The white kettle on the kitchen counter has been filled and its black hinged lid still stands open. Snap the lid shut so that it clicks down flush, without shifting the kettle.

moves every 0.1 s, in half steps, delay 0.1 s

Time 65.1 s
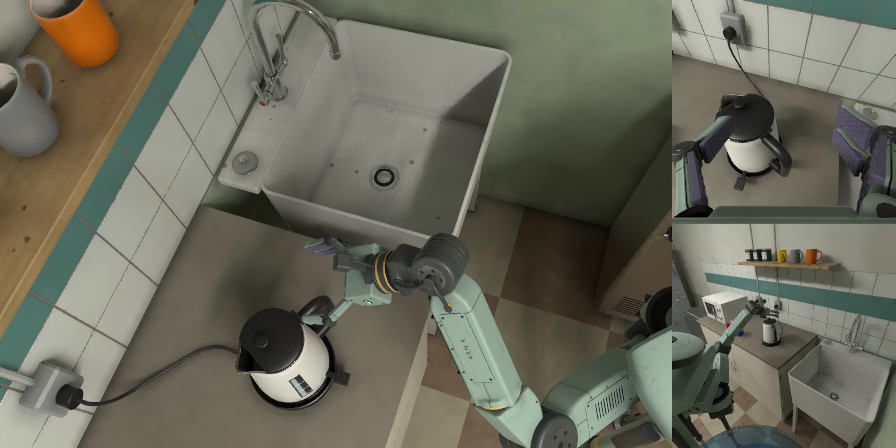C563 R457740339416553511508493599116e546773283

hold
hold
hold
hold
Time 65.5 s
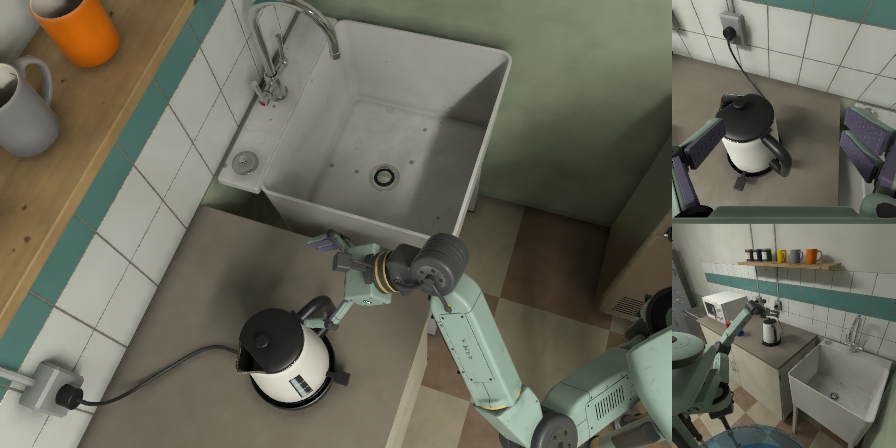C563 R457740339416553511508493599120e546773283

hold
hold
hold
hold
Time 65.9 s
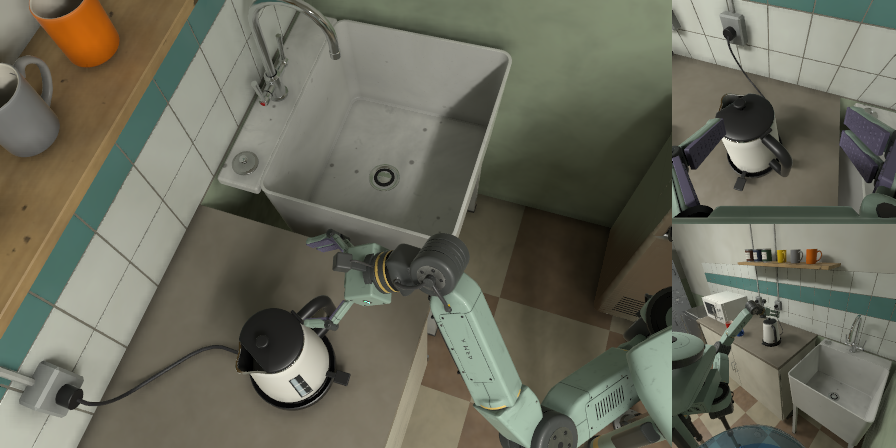C563 R457740339416553511508493599120e546773283

hold
hold
hold
hold
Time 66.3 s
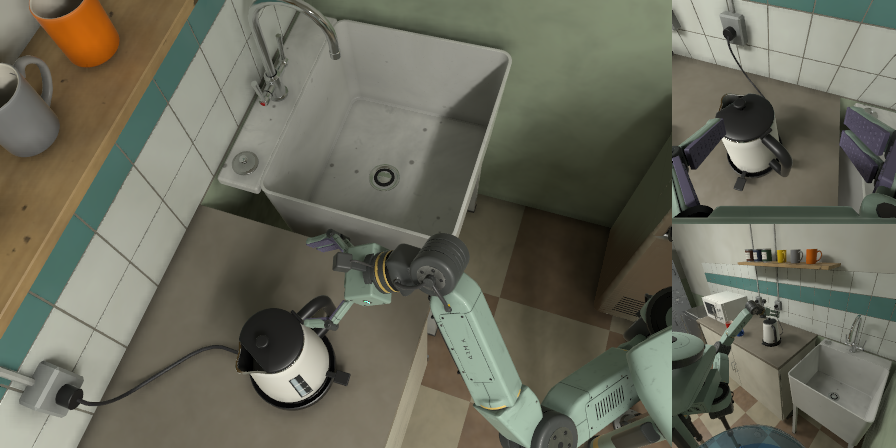C563 R457740339416553511508493599120e546773283

done
